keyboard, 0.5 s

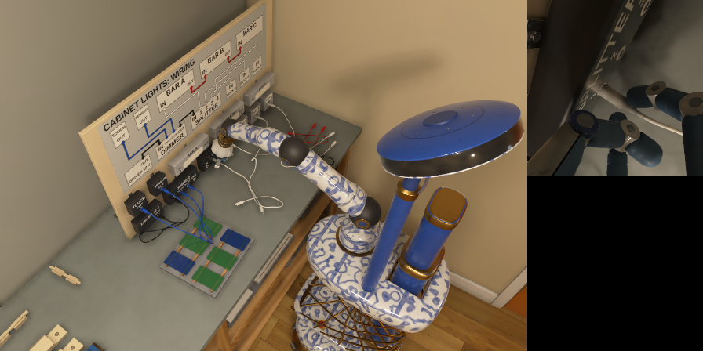R -204 1310 1223, -30 93 22, 75 37 -55, 28, tips 0 28 103, 15 12 142, -15 12 141. Base. Camera 1360, 0 76 65, 100 0 0

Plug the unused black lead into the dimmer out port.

> x6 thumb 0 -1 -2 index -6 -6 5 middle 4 -5 5
